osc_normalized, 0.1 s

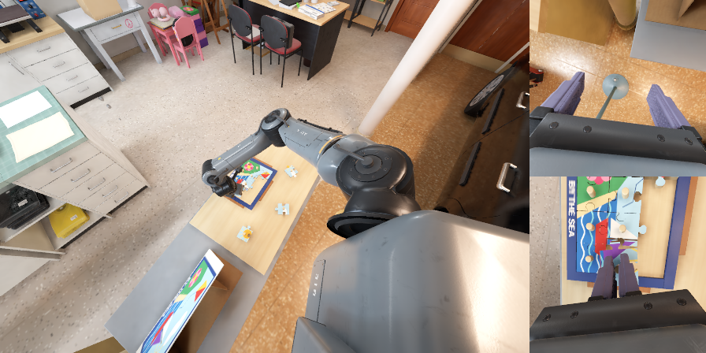R 420 -386 81, 0 -40 -92, -100 1 0, 10. L 245 422 212, 23 12 -96, -25 -95 -18, 94. Base. Head -73 61. Camera 179 -62 902, 14 -46 -88, -96 -29 0

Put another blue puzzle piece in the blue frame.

[-0.001, -0.012, -0.042, -0.001, -0.001, -0.057, 0.97, 0.000, 0.000, 0.000, 0.000, 0.000, 0.000, -1.00, 0.000, 0.000, 0.000, 0.000, 0.000]
